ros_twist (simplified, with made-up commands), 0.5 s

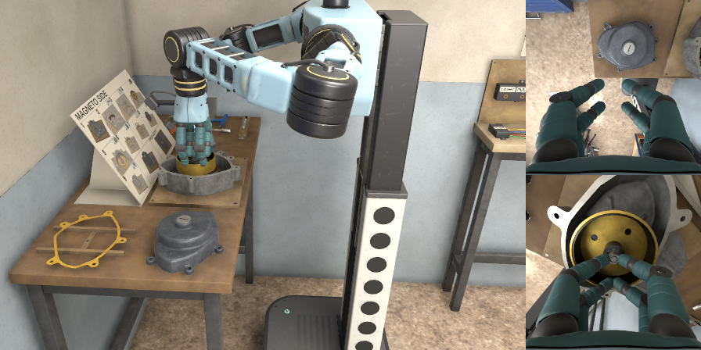R 403 -23 946, -8 -5 -100, 58 -81 -1, 9, tips 19 -11 130, 19 13 131, -19 6 128, -19 -6 128. L 344 320 1107, 0 0 -100, 0 -100 0, 23, tips 19 19 131, 19 -20 131, -19 -20 131, -19 20 131. Base. Camera 157 1164 1520, 5 -88 -47, -100 -6 0

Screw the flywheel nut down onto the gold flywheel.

right_twist: {linear: {x: 0.005, y: 0.039, z: -0.002}, angular: {x: 0.00, y: 0.00, z: -2.17}}
right_gripper: {position: 0.000}
right_thumb: {thumb_x: 0.000, thumb_y: 0.000, thumb_z: 0.000}
right_index: {index_x: 0.000, index_y: 0.000, index_z: 0.000}
right_middle: {middle_x: 0.000, middle_y: 0.000, middle_z: 0.000}
right_ring: {ring_x: 0.000, ring_y: 0.000, ring_z: 0.000}
left_twist: {linear: {x: 0.000, y: 0.000, z: 0.000}, angular: {x: 0.00, y: 0.00, z: 0.00}}
left_gripper: {position: 0.022}
left_thumb: {thumb_x: 0.000, thumb_y: 0.000, thumb_z: 0.000}
left_index: {index_x: 0.000, index_y: 0.000, index_z: 0.000}
left_middle: {middle_x: 0.000, middle_y: 0.000, middle_z: 0.000}
left_ring: {ring_x: 0.000, ring_y: 0.000, ring_z: 0.000}
cmd_vel: {linear: {x: 0.000, y: 0.000}, angular: {z: 0.000}}
